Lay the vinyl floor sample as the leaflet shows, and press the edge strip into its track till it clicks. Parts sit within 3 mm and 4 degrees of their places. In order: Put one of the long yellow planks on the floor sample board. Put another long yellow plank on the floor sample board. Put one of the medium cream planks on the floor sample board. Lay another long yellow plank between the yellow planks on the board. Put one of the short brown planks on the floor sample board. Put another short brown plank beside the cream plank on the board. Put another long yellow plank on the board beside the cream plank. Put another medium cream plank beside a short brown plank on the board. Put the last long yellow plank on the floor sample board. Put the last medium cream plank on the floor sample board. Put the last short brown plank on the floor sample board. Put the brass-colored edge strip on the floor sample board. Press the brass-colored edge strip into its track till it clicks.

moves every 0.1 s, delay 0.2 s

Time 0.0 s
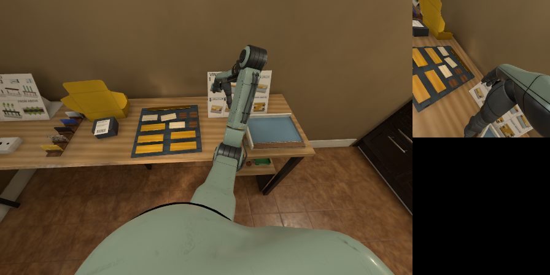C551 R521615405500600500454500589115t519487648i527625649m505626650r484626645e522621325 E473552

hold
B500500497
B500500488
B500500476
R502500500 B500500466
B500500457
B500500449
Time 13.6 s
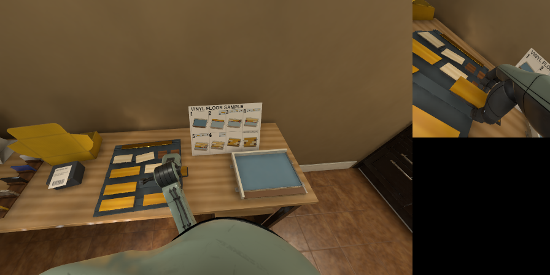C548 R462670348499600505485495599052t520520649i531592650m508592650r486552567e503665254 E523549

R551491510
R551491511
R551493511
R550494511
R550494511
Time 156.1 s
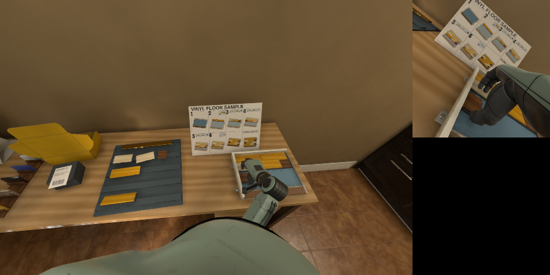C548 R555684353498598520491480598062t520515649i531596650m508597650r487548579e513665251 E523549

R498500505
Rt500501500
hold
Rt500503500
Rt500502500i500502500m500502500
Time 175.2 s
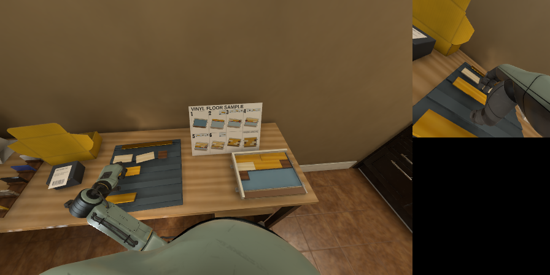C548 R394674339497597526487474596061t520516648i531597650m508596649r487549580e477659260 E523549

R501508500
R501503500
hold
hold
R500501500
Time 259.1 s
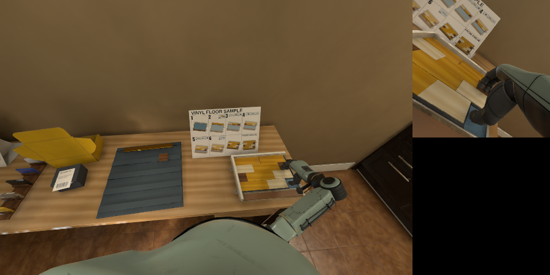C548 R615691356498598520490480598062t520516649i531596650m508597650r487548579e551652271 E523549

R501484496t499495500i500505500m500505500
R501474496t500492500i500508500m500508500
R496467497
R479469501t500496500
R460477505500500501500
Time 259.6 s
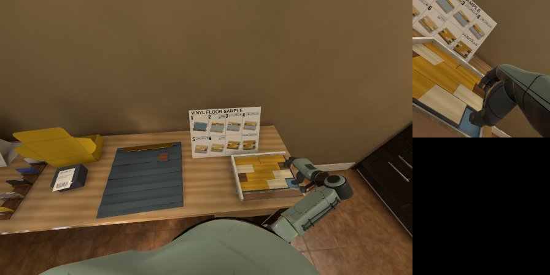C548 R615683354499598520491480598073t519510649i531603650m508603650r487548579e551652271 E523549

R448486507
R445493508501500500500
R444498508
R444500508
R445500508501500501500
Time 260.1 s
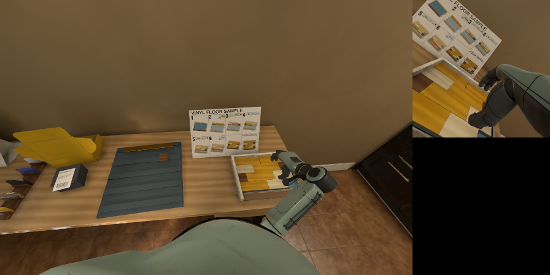C548 R592673357499598521491479597078t519508649i531604650m508605650r487548579e540657268 E523549

R445499508
R445499508
R445499508501499501500
R445500508
R445500508
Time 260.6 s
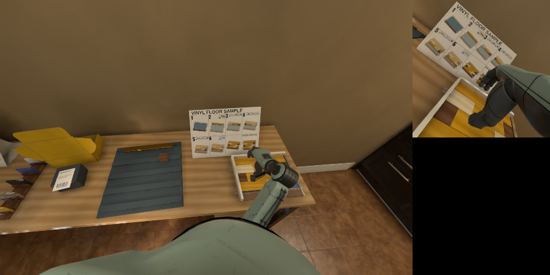C548 R561673361499598521491478597078t519508649i531604650m508605650r487548579e522663262 E523549

R445499508
R445499509
R445500509
R445500509
R446500509
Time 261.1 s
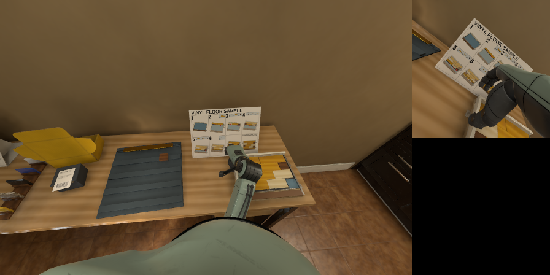C548 R530672366499598522491478597078t519508649i531604650m508605650r487548579e512665255 E523549

R446500509
R446500510
R445500511
R446501511500500500500
R446502512499500500500
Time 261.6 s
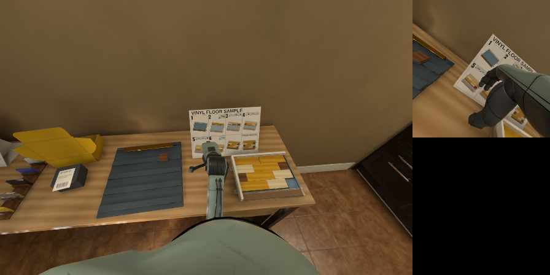C548 R500673371499598522491478597078t519508649i531604650m508605650r487548579e508665253 E523549

R446501513499499501500
R446502513499499501500
R446503513499499501500
R447503514498500501500
R448504515498500500500
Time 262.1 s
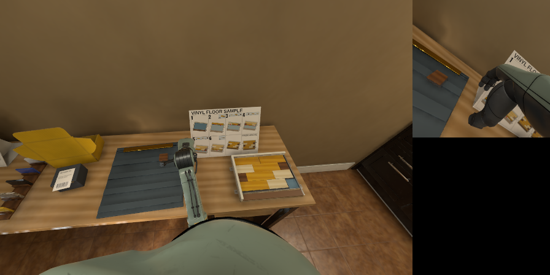C548 R470674377499598520491480598078t519508649i531604650m508605650r487548579e502663263 E523549

R448507516498499500500
R451513515497499501500
R458519514495500501500
R473523510494500500500
R487524506494499500500
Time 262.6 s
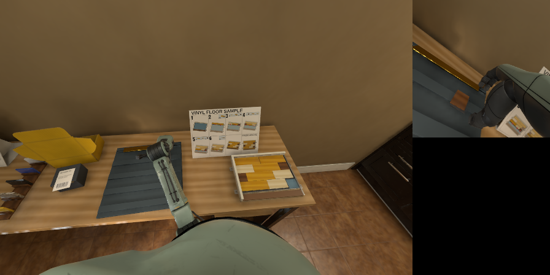C548 R442679385499599514491486599078t519508649i531604650m508605650r487548579e490659276 E523549

R496519502495499500500
R501511501497500500500
hold
hold
R500500499
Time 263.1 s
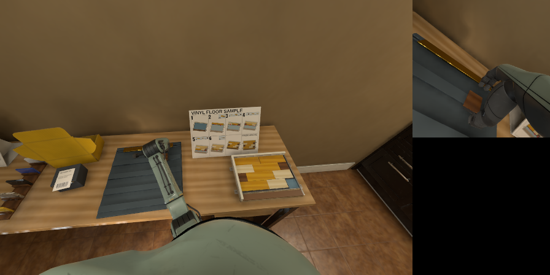C548 R436688387500600505490495599078t519508649i531605650m508605650r487548579e485655283 E523549

hold
R500500500
hold
R500504500499498500500t500504500i500497500m500496500
R500511500499496500500t500508500i500494500m500493500
R500515500500496500500t500511500i500490500m500490500
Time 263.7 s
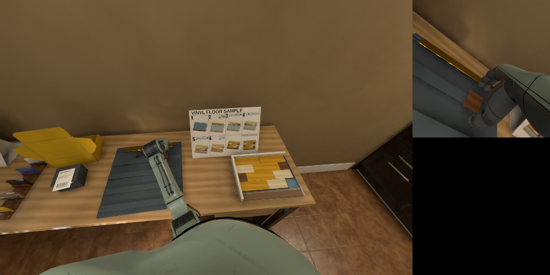C548 R436688387500600505490495599078t519508649i531604650m508605650r487548579e486655282 E523549

R500515500t500511500i500489500m500489500
R500511499500499501500t500504500i500494500m500498500
R500506499t500503500i500499500m500498499
R501503500t500506499i500498499m500496498r500501497
Rt501510499i500496500m500494499r500500496
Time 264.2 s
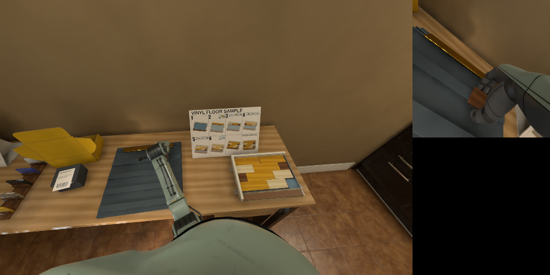C548 R436695387499600504485496599055t519519649i531593650m508594650r487548579e487656282 E523549

hold
Rt500509499i500494500m500494500r500500497
Rt500510499r500500497
Rm500494499r500500497
Rr500501497
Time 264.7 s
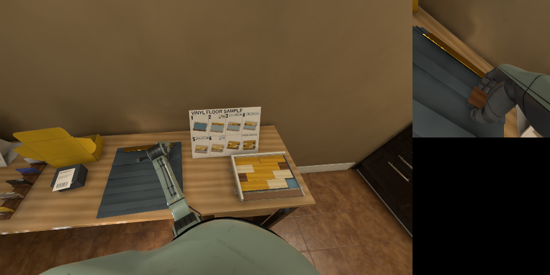C548 R436696387499600504485495599052t520521649i531592650m508592650r487549574e487656281 E523549

Ri499495499r500501497
hold
R500498500r500501497
R500494500
R500487500
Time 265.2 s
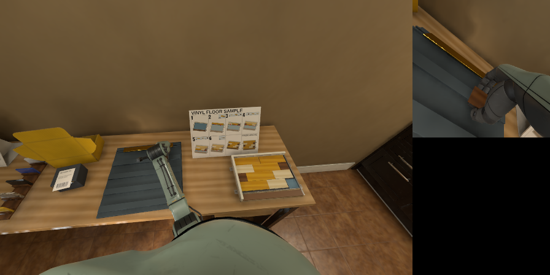C548 R436696387499600504485495599052t519520649i531592650m508592650r487549570e487656281 E523549

R500478500r500502499
R506471497500497499500
R518469491500493498500
R532475484499490498500
R543484480498488498500
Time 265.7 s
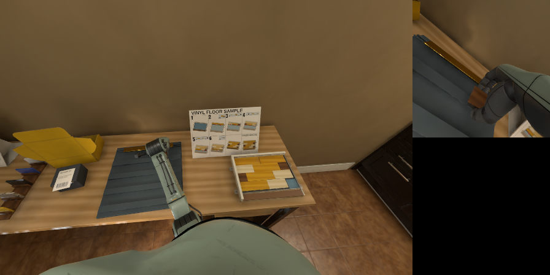C548 R438685386500600505482495598052t519520649i531592650m508592650r487552568e487656282 E523549

R549492479498489498500
R551496481498491498500
R552497482498493499500
R552497484499495499500
R553497485499497499500
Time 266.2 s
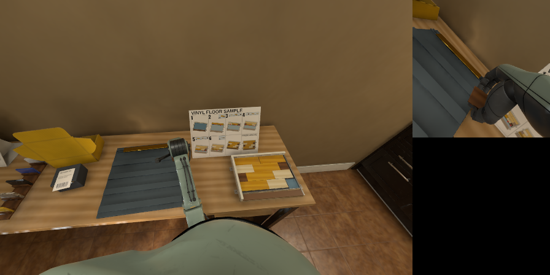C548 R463678376502600504464497593052t519520649i531592650m508592650r487552568e498660275 E523549

R554497486
R554498487
R553498488
R553498489499501499500
R554498489499502499500
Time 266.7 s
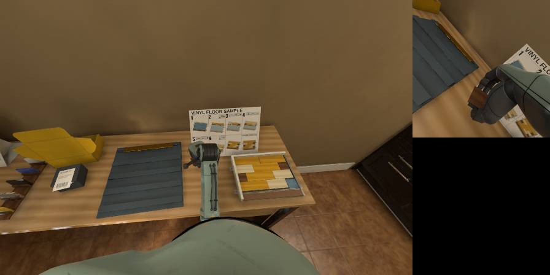C548 R492676368502600503460498592052t519520649i531592650m508592650r487552568e507663267 E523549

R555497490499503499500
R554498490499503500500
R554498490499504500500
R554498490499504500500
R554498491499504499500
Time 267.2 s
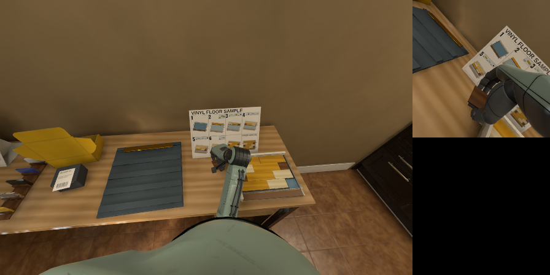C548 R521675363502600503464498593052t519520649i531592650m508592650r487552568e513663265 E523549

R554498491499504499500
R554497491500504500500
R554498491500505500500
R554498491499505500500
R553498491499504500500
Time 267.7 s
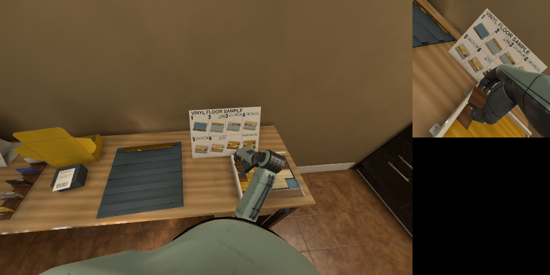C548 R551673358501600503471498596052t519520649i531592650m508592650r487552568e522662267 E523549

R553497491500504499500
R553497491500505499500
R553498491499505500500
R553498492500505500500
R554499492500505500500
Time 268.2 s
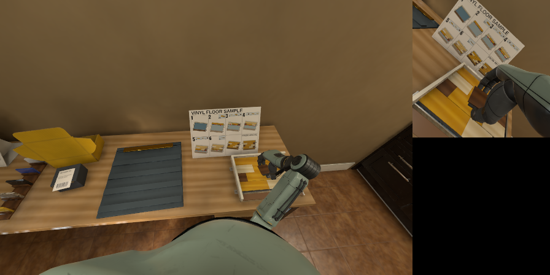C548 R580672353501600502479498598052t519520649i531592650m508592650r487552568e535658271 E523549

R554500491500505500500
R553502491500504499500
R551507491500504499500
R541518493500504500500t502511499
R524532496
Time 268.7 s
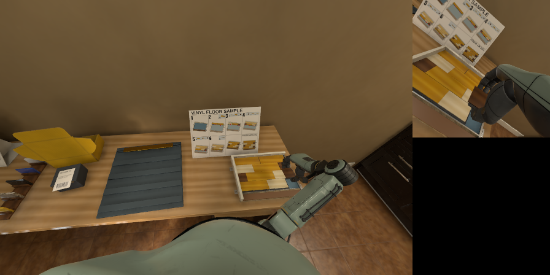C548 R610673348499600502487498599052t519520649i531592650m508592650r487552568e551651274 E523549

R510538499500501499500
R501535500500501498500
R498525500
R498514500
R499507500
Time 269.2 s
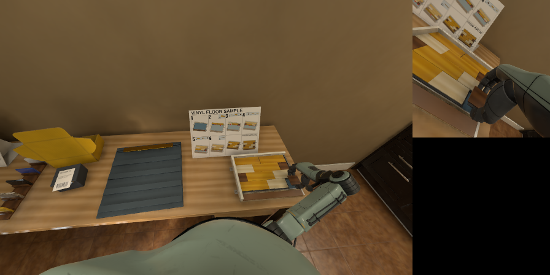C548 R620689347499600502491498600052t521520649i531592650m508592650r487552568e556649273 E523549

hold
Rt500510498
hold
hold
Rt500505500i500498500m500497499
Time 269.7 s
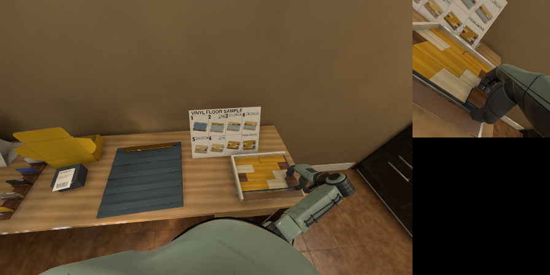C548 R619692347500600502491498600052t520520649i531592650m508592650r487552568e554650272 E523549

Rt500500501i500501500m500499500
Rm500501500
Rt501500500i500501500
Rt500500499i500501500m500502500
Rt500499500i500502500
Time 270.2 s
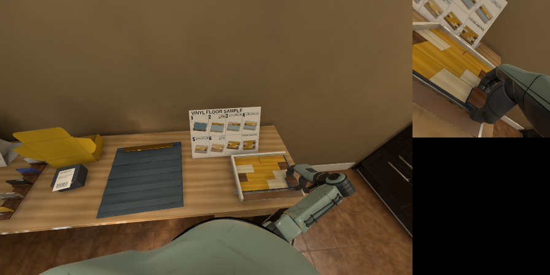C548 R619692347500600502491498600055t520519649i531593650m508593650r487552568e554650272 E523549

Rt500497500i500503500m500503500
Ri500502500r500499502
Rt500499500r500498506
Rt499500500r500499506
Rr500499507
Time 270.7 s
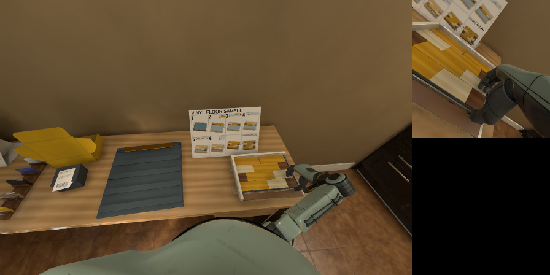C548 R619692347500600502491498600060t520516649i531596650m508596650r487551569e554650272 E523549

Rr500499506
Rr500498505
hold
hold
R501492498r500500501
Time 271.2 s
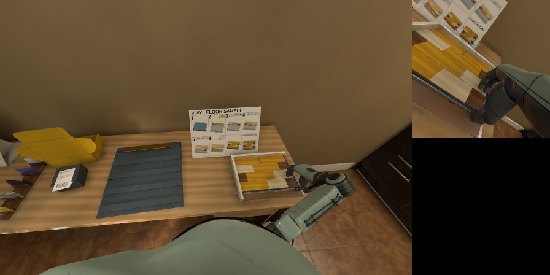C548 R619692347500600502491498600060t520516649i531596650m508596650r487549579e554650272 E523549

R502484496
R501474496
R495467497
R479468501
R462476506501499501500
R451486509
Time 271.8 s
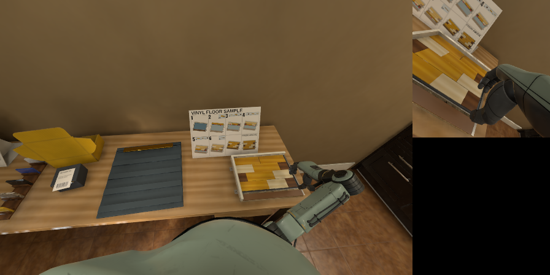C548 R619681345500600502491498600060t520516649i531596650m508596650r487549580e555649273 E523549

R447492510501499500500
R446495510
R447497510501499501500
R447498510
R447498510501499501500
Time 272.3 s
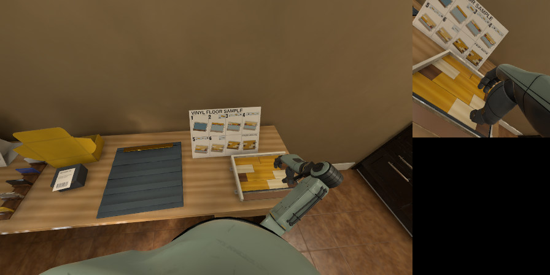C548 R594673349501600504490496599060t520516649i531596650m508596650r487549580e541656270 E523549

R447498510502499501500
R447498510
R448498509
R448498510501499501500
R448498510502499501500
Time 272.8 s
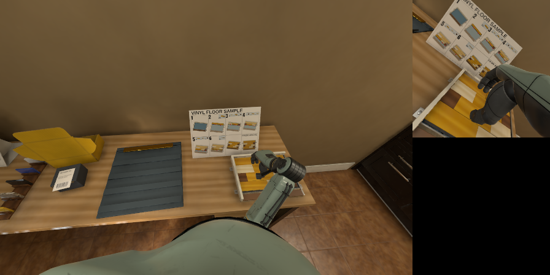C548 R565671355501600506489494599060t520516649i531596650m508596650r487549580e526661266 E523549

R448498510
R448498510501499500500
R448498511502499500500
R448499511
R449498512
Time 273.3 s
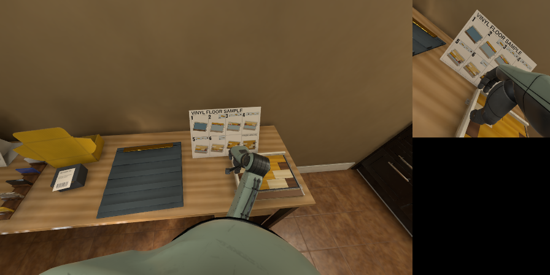C548 R536670360501600508488492599060t520516649i531596650m508596650r487549580e515664261 E523549

R448499512501499501500
R448499512
R449500513
R449500514501499501500
R449499515
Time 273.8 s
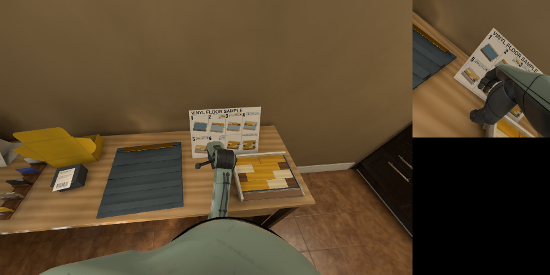C548 R507670367501600510487491599060t520516649i531596650m508596650r487549580e509664261 E523549

R449500515
R449501516
R450501516
R450501517
R450502519
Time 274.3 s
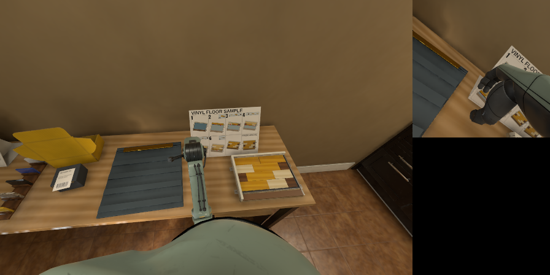C548 R479670375500600510487490599060t520516649i531596650m508596650r487549580e502662269 E523549

R451502520
R451502520500500500500
R452503521499500500500
R452504522499500501500
R453505523
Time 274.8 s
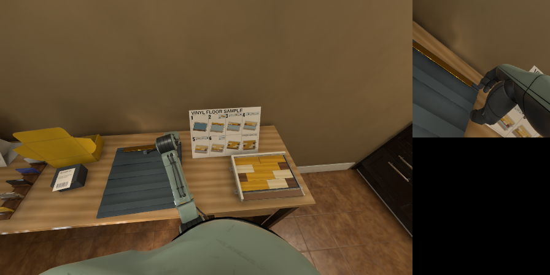C548 R451671385500600509487491599060t520516649i531596650m508596650r487549580e491657281 E523549

R453505524499501501500
R453506524
R455509524499500501500
R460513522499500501500
R465516520499501501500
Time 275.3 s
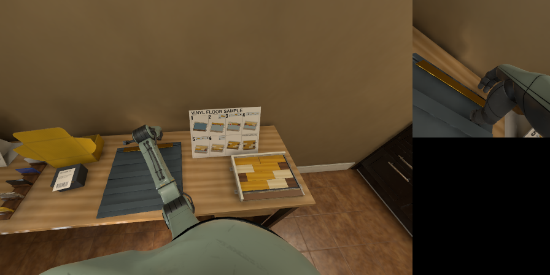C548 R425674397500600506488494599060t520516649i531596650m508596650r487549580e476646295 E523549

R475520515499501501500
R486524509499500501500
R494521504
R499514502500500500500
R502507501
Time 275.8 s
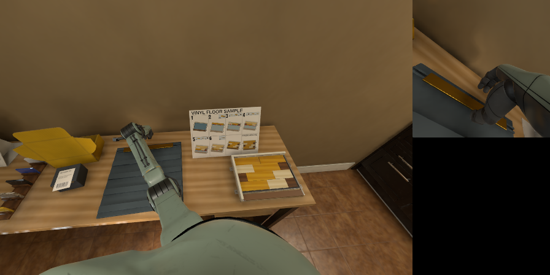C548 R408684406500600502489498599060t520516649i531596650m508596650r487549580e465634305 E523549

R502503500500500501500
R501501500
hold
Rt500501500i500499500m500499500
R502505501500499500500t500504500i500496500m500495500
